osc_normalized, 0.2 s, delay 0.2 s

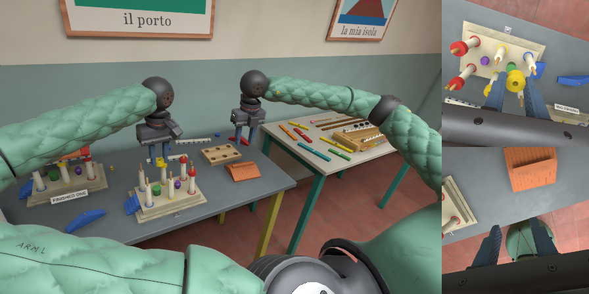R 657 124 211, 0 0 -100, 18 -98 0, 42. L 565 422 209, 0 1 -100, -34 94 1, 26. Camera -58 411 651, 82 -23 -53, -21 -97 9

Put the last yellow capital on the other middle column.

[0.000, 0.003, 0.000, 0.000, 0.000, 0.000, 0.23, 0.010, -0.023, -0.089, 0.000, 0.000, 0.000, 0.71]
